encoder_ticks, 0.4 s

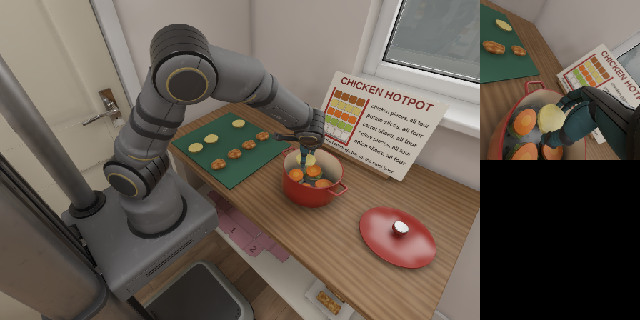R joints 60 27 34 110 32 25 -77, 485 -153 122, 0 0 -100, 95 31 0, 50, tips 13 7 105, 18 69 105, 3 69 105. Torso joints 572. Base. Camera -33 -431 625, 49 56 -67, 72 -69 -4
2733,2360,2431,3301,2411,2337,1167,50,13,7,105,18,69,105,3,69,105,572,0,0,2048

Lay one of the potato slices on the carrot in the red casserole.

2748,2436,2470,3351,2434,2223,1104,35,13,13,105,18,66,105,3,66,105,572,0,0,2048
